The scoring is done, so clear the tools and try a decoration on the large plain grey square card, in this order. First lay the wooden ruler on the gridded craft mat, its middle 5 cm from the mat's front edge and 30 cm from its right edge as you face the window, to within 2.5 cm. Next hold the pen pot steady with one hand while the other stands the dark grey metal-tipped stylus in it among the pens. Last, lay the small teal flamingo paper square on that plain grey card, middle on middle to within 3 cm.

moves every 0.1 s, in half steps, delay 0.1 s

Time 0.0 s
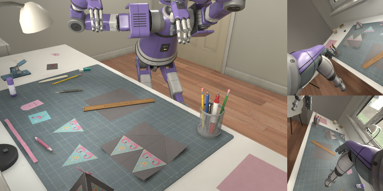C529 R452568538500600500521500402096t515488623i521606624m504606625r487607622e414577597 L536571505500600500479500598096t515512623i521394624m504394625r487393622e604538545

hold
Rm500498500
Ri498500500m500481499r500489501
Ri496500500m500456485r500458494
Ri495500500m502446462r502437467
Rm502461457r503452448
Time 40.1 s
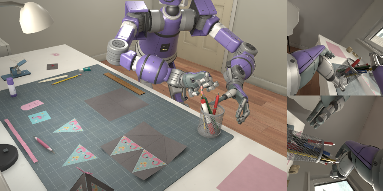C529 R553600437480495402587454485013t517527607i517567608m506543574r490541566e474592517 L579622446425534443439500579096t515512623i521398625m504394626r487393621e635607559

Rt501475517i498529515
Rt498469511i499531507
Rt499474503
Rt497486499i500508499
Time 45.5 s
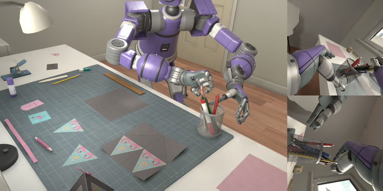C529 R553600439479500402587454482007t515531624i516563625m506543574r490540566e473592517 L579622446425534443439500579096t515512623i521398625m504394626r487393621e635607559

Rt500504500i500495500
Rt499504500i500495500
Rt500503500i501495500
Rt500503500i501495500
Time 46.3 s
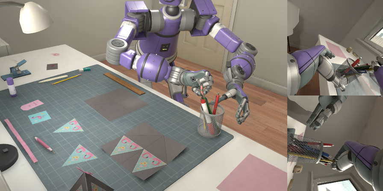C529 R553600439479500402587454482000t515536625i516555626m506543574r490540566e473592517 L579622446425534443439500579096t515512623i521398625m504394626r487393621e635607559

Rt501508498i501493498m500500497r500500497
Rm500500497r500500497
Rm500500497r500500497
Rm500500497r500500497
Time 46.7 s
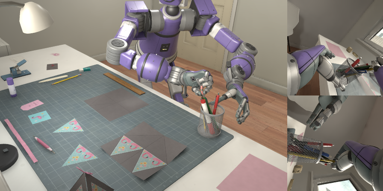C529 R553600439479500402587454482000t515537624i516555626m506543571r490540562e473592517 L579622446425534443439500579096t515512623i521398625m504394626r487393621e635607559

hold
Rt500506498i501492497m500500497r500501498
R498498500
R498494500
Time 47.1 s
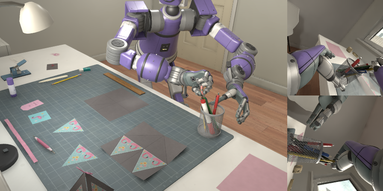C529 R553600439479500402587454482000t515537624i516555626m506543567r490541559e473592518 L579622446425534443439500579096t515512623i521398625m504394626r487393621e635607559

R496486501t501507498i501494498m500501498r500501499
R494482501
R492478503
R492478503
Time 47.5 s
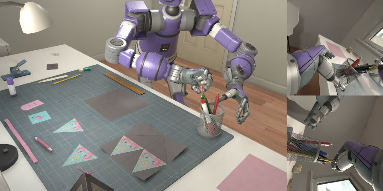C529 R552597439479500402587454482000t515536624i516554625m507544565r490542558e472590518 L579622446425534443439500579096t515512623i521398625m504394626r487393621e635607559

R496478501500498502500
R502480498499496506500
R510482497500494512500
R519486495501492518500
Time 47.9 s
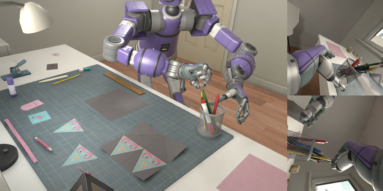C529 R551593439480499402587455483000t515536624i516554625m507545564r490542558e470588518 L579622446425534443439500579096t515512623i521398625m504394626r487393621e635607559

R525488494501488522500
R527490494501486524500
R527492494501484522500
R527496494503480523500
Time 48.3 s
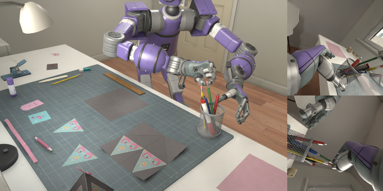C529 R556590438489497401595470490000t515536624i516554625m507545564r490542558e470582517 L579622446425534443439500579096t515512623i521398625m504394626r487393621e635607559

R527500494503476525500
R527504494502470527500
R527504494503468525500
R527504494503468523500e508476497
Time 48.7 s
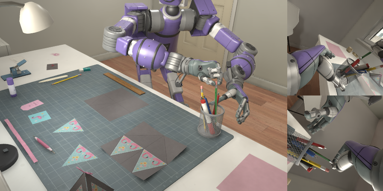C529 R563590437507498400599488508000t515536624i516554625m507545564r490542558e471577516 L579622446425534443439500579096t515512623i521398625m504394626r487393621e635607559

R527506496503470523500e510482497
R523504495503474523500
R517506496502480516500
R510502497503488508500
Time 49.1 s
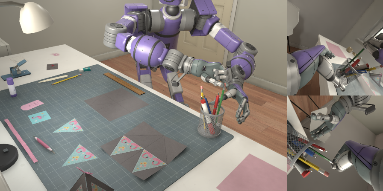C529 R569591436527501404596503527000t515536624i516554625m507545564r490542558e473574516 L579622446425534443439500579096t515512623i521398625m504394626r487393621e635607559

R504502501501494504500
hold
hold
hold
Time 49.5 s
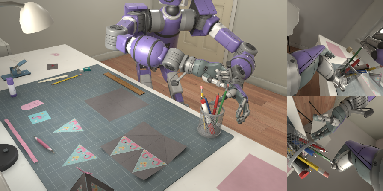C529 R571592436534504406593509535000t515536624i516554625m507545564r490542558e473576516 L579622446425534443439500579096t515512623i521398625m504394626r487393621e635607559

R500502500
R502504500500498500500
R502506502498496502500
R504508503497494504500
R503510505497494504500
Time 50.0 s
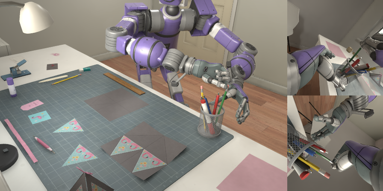C529 R572592436536504407593509536000t515536624i516554625m507545564r490542558e473578516 L579622446425534443439500579096t515512623i521398625m504394626r487393621e635607559

R503510505495494503500
R502510502498494502500
R502508500498496502500
R502506502
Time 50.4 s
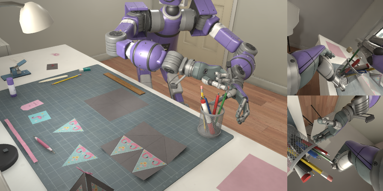C529 R572595437540503408591512540000t515536624i516554625m507545564r490542558e473583516 L579622446425534443439500579096t515512623i521398625m504394626r487393621e635607559

R502506502
hold
hold
R502500500
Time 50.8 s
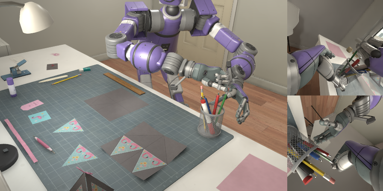C529 R573596437540502409591513540000t515536624i516554625m507545564r490542558e473584516 L579622446425534443439500579096t515512623i521398625m504394626r487393621e635607559

hold
hold
Rt500508497
Rt500506498i501496499
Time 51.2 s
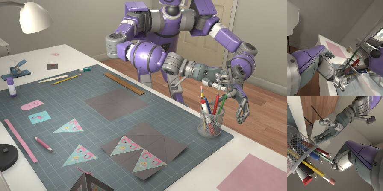C529 R573596437540502409591513540000t515536624i516554625m507545564r490542558e474584516 L579622446425534443439500579096t515512623i521398625m504394626r487393621e635607559

Rt500502500i500498500
Rt500499501i500500499
Rt501498500i500500499
Rt501498500i500502500
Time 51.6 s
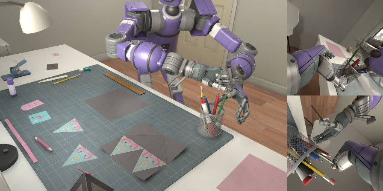C529 R573596437540502409591513540000t515535625i516555625m507545564r490542558e474584516 L579622446425534443439500579096t515512623i521398625m504394626r487393621e635607559

Rt500498499i499503500
Rt500495500i499506500m500500502r500500501
Rt500497500i499506500m500498504r500499504
Rm500498504r500499505
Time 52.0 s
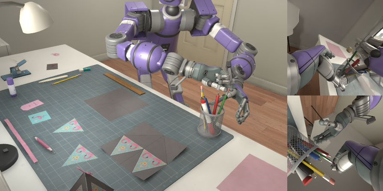C529 R573596437540502409591513540005t515531624i516559625m507544566r490542558e474584516 L579622446425534443439500579096t515512623i521398625m504394626r487393621e635607559

Rm500498504r500499505
Rm500499503r500499504
Rm500500502
Rm500500502r500500502
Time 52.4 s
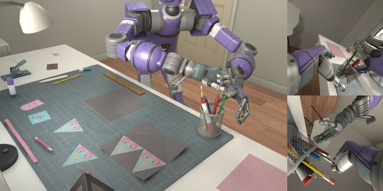C529 R573596437540502409591513540006t515531624i515563625m507542571r490540565e474584516 L579622446425534443439500579096t515512623i521398625m504394626r487393621e635607559

hold
Rm500501502
hold
R500496500500498500500
R500488500m499501501
R502476502500496500500
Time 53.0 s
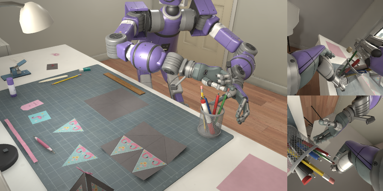C529 R573595437541502409590513541007t515531624i515563625m507543573r490540566e474585516 L579622446425534443439500579096t515512623i521398625m504394626r487393621e635607559

R499466506500494500500
R486460512505498497500
R469458516509502493500t500497500i500503500
R443466518514510488500t500492500i500508500
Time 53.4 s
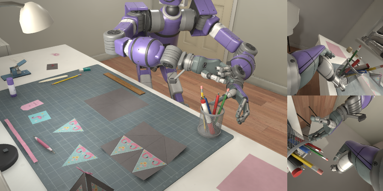C529 R571588439543504410590510543007t515531624i515563625m506543574r490540566e472581516 L579622446425534443439500579096t515512623i521398625m504394626r487393621e635607559

R421480519519520482500t500487500i500513500
R400490518525528479500t500484500i500516500e424426538
R391500515527532478500t500487500i500513500e427436544
R387508512529534478500t500492500e433450547 Le500500502
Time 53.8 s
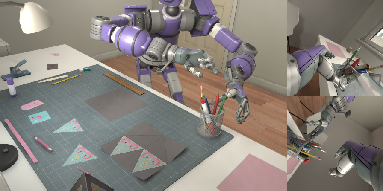C529 R552584442529513405596493528031t515515625i515579626m506544574r490540566e458567522 L579623446425534443439500579096t515512623i521398625m504394626r487393621e635607559

R389506512530532476500 Lt500493501i500501500m500502500r500504500
R391512511527532478500 L495500507501502496500t500487501i500506500m500508500r500509500
R390514508527534478500 L487500518499506492500t500485501i500508500m500511500r500513500
R389516510529534478500 L475496535500512486500t500487500i500507499m500511500r500513500e519482507
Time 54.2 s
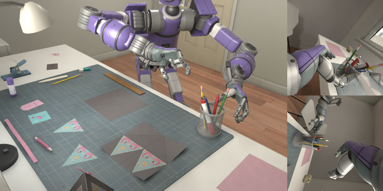C529 R527587445509531405596472500038t515510625i515583626m506544574r490540566e443560532 L578622447425536444440501580085t515502624i521404627m504399626r487400621e635607559

R391520511529532478500 L460492551501516478500t500488500i500508499m500511500r500513500e523472507
R404522506523528479500 L442490564501522468500t500493500i500510500m500512500r500512500e522464503
R443514502512516488500 L433494569501526464500t500494500i500511500m500512500r500505500e517460496
R482506499505506497500 L455498546501518476500t500495500i500501500m500499500r500502500e511472495
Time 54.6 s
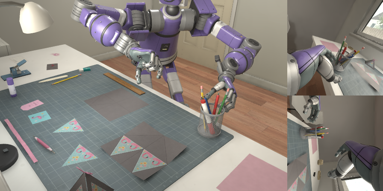C529 R507591447496546411589460476039t515510625i515583626m506544574r490540566e435553543 L570621457426547452450509586061t515489624i521414626m504413626r487415621e639602561

R500500498 Lt500490499i500501499m500498499r500502500e504488499
Lt500502500m500501500r500503500
Lt500499500i500504500m500505500r500503500
L500500500t500503500i500502500m500502500
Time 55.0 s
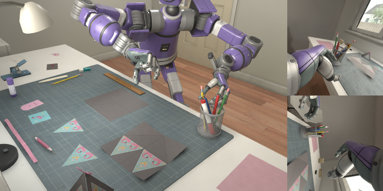C529 R504592447495548413587460472039t515510625i515583626m506544574r490540566e434552544 L564621464428555458458514590052t515484624i521418625m504416625r487419621e640599560

hold
R499498496500498498500 L496500501500502498500i500501500m500502500
R495492491503496492500 L485500504499506494500m500503500
R480486481508494483500 L465500507500512486500
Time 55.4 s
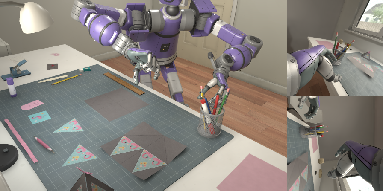C529 R504592446496549413587459473039t515510625i515583626m506544574r490540566e434553544 L564621464428556459459514590051t515485624i521421625m504419625r487420621e640598560

R460480470514494476500 L444500512501518478500
R434486464522498473500 L421500519501526468500e468452455
R414496463528502474500 L402500524502536460500e453434445
R400506467531508478500 L385500528501542454500e432424436
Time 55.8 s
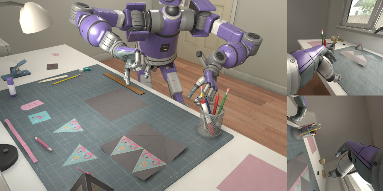C529 R494589440507559420579448469039t515510625i515583626m506544574r490540566e431558546 L550622467435570470478520595050t515485624i521421625m504420625r487420621e636592554

R392520476531516484500e492502511 L379502529501542452500e414420437
R393528483530522486500e493506509 L378502531501542452500e399420443
R391534488532524488500e493506507 L376502533501542450500e382422451
R392536493532526490500e495508505 L376506533501542450500e370432463
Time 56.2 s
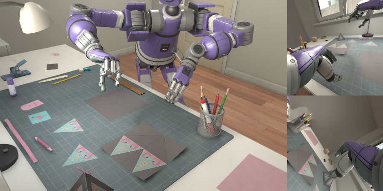C529 R471594435507576435568448447039t515510625i515583626m506544574r490540566e429560548 L525623474457590489517520597050t515485624i521421625m504421625r487420621e618576540

R395538499530528490500e493514505 L380506531501540454500e364458474
R396538503530530490500e493518505 L393506529500536458500e375500484
R396538509530532490500e493520503 L409506525501532464500e394528493
R397540514530536490500e493522503 L435506519500524474500e417528498
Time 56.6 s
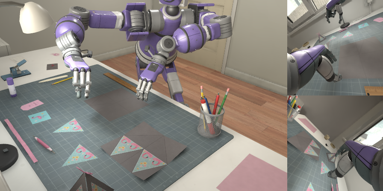C529 R451602436502587451553457427039t515510625i515583626m506544574r490540566e428563549 L503625480485599497545510589050t515485624i521421625m504421625r487420621e590567534

R400540520530536490500e495520503 L458504512500516484500e445520502
R401540526528536488500e495518503 L477502507499508492500
R400542532528538488500e496516501
R404542537528540490500e498512500
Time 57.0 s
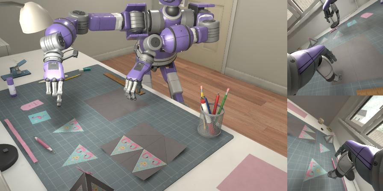C529 R425612442499596474524475406039t515510625i515583626m506544574r490540566e427567550 L493626483499600499558501582050t515485624i521421625m504421625r487420621e577572534

R409542540528540490500
R417540541524538489500
R428538540522534491500
R447530531517526494500 L500500500
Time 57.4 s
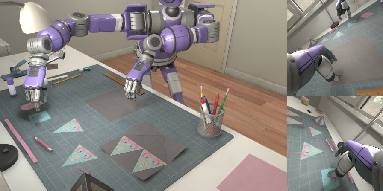C529 R408620450502600491498491400039t515510625i515583626m506544574r490540566e426570549 L493626483499600499557502582050t515485624i521421625m504421625r487420621e577572534

R465518519511518495500
R482510510506510499500
R493504505
hold
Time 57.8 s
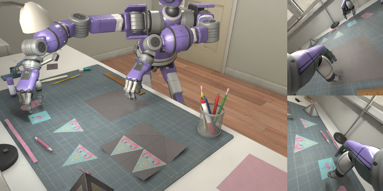C529 R400625455505600499483500401039t515510625i515583626m506544574r490540566e427571548 L493626483499600499557502582050t515485624i521421625m504421625r487420621e577572534

hold
hold
R500508500 L500508500
R500516500 L500518500e502520502
R498530500 L500528500e502536502
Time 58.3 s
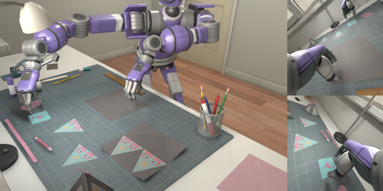C529 R400626456505600500483500401039t515510625i515583626m506544574r490540566e427571548 L493627483499600499557502582050t515485624i521421625m504421625r487420621e577573534

R498538500 L500536498e500542502
R498536502 L500536498e500538502
R500526500 L498526500e500530502
R500516500 L500514500
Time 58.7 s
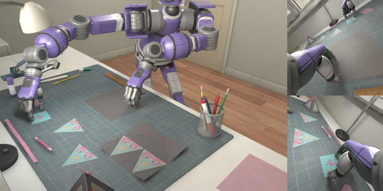C529 R399633456505600500483501401039t515510625i515583626m506544574r490540566e428573547 L493634483499600499557502582050t515485624i521421625m504421625r487420621e577581534

R502510500 L500510500
L500510500
R500504500
Lt500501501
Ri499501500
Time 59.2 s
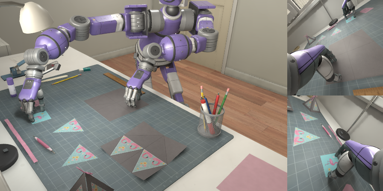C529 R400635456505600499483500401039t515510625i515584626m506544574r490540566e428574547 L493635483499600499557501582049t515485624i521421625m504421625r487420621e576582535

Rt500501500i499500500
Rt501505500i500495500m500500499r500500499
Rt501507500i501494500m501500497r500500497
hold
Rt500506500i500495500m500500497r500500497
Rm500500497r500500497 Lt501502500
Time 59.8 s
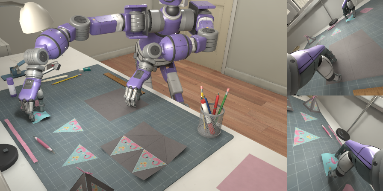C529 R400635456505600499483500401033t515514625i516580626m507544571r490540564e428574547 L493635483499600499557501582049t515485624i521421625m504421625r487420621e576582535

Rr500501498
hold
R500506500m500500501r500500501 Lt501502501
R506506503500496500500m500500502
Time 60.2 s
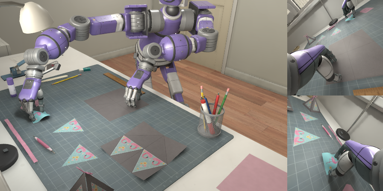C529 R400635456505600499483500401030t515516625i515578626m507544569r490541561e428574547 L493635483499600499557501582050t515485624i521421625m504421625r487420621e576582535

R515504508500492500500m500500502r500499502
R530504514500486500500m500500502r500500502
R545504523500478500500m500500502r500500502
R559504529502470498500t501500500i500498500
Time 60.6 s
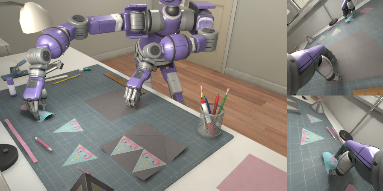C529 R404635458504600499491500400026t514519624i515577626m506544571r490541563e426573550 L493634483499600499557501582050t515485625i521421625m504421625r487420621e576582535

R564504531502468498500
R568504534500466500500t501500500 Lt501503500
R568502536500466500500
R566502534502468498500r500500501
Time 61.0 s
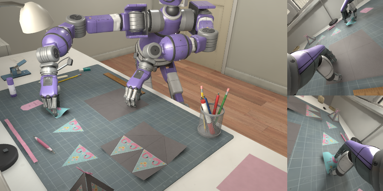C529 R418635465504600500514500401025t514519624i515576626m506544572r490541564e421574559 L493634483499600499557501582050t515485625i521421625m504421625r487420621e576582535

R564502529502470498500t500501500i500499500m500500501
R561502527500478498500t500501500
R555502522500486498500
R550502517i500498500
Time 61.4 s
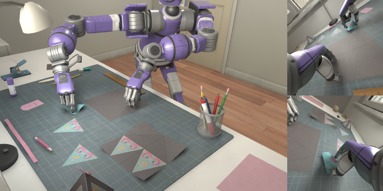C529 R431634471505600501532500405024t514520624i515575626m506543573r490541565e419576565 L493635483499600499557501582050t515486624i521421625m504421625r487420621e576582535

R549502513502498500500
R546502515
R546502515t501501500
R547502513
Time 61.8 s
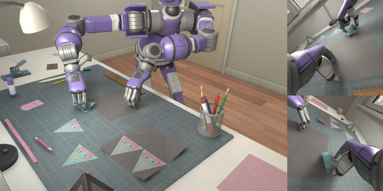C529 R440634474504600502534500406024t514520624i514574625m507543573r490541565e418576568 L493635483499600499557501582050t515486624i521421625m504421625r487420621e576582535

R549502513
R549502513t500501500
R551502513
R553502514i501499500
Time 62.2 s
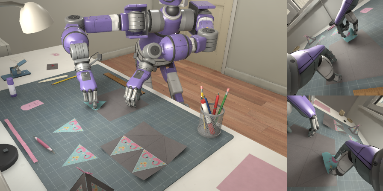C529 R452634478504600502534500406023t515521624i514574625m507543573r490541565e417577569 L493635483499600499557501582050t515486624i521421625m504421625r487420621e576582535

R555502514
R555502514
R555502514i500499500
R549502513
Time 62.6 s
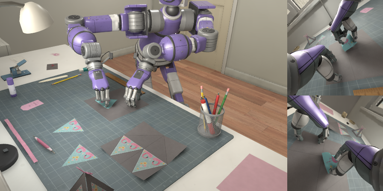C529 R462634481504600502534500406022t515521624i515573625m507544573r490541565e418576568 L493635483499600499557501582050t515486624i521421625m504421625r487420621e576582535

R543502512
R531502509t500501500
R518502505
R508502501
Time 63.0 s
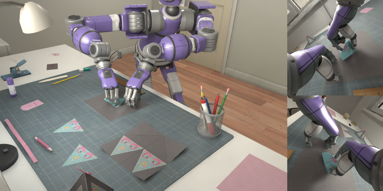C529 R472634484504600502534500406022t515521624i515573625m507543573r490541565e418576566 L493635483499600499557501582050t515486624i521421625m504421625r487420621e576582535

Ri500499500
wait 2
Rt501500500i500501500
Rt500495500i500505500
Rt500490500i500510500m500500501r500500501
Rt500489500i500511500
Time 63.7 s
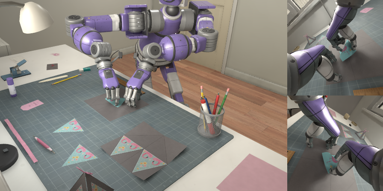C529 R472634484504600502534501406023t515521624i515573625m507544573r490541565e418576566 L493635483499600499557501582050t515486624i521421625m504421625r487420621e576582535

Rt501490500i501510500
Rt500495500i500508500
Rt500499500 Lt501502500
Ri500504500
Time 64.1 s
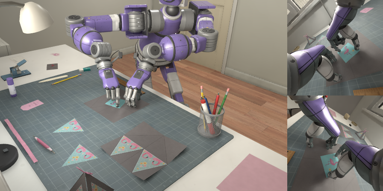C529 R472634484504600502534500406040t515509624i515584625m507543574r490541566e418576566 L493635483499600499557501582050t515486624i521421625m504421625r487420621e576582535

Ri500502500
hold
Rt500501500
Rt500503500i500497500m500500499r500500499
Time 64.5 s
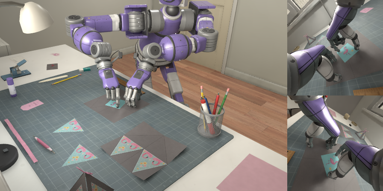C529 R472635484504600502534500406041t515509624i515587625m507543574r490541566e418576566 L493635483499600499557501582050t515486624i521421625m504421625r487420621e576582535

R500498498m500500498r500500498
R500494498i500497500m500500497r500500497
R498486500t500502500i500497500 L500508500
R497474504t500497500i499500500m500500502r500500502 L500504500
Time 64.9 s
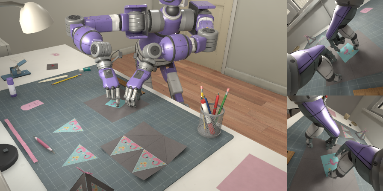C529 R472634484504600502534501406037t515512624i515584625m507544572r490541564e418576566 L493635483499600499557501582050t515486624i521421625m504421625r487420621e576582535

R492460511i500501500 L502496502
R483444520 L502486502
R476432529t500499500 L508472503
R475428533 L517462508t499499500
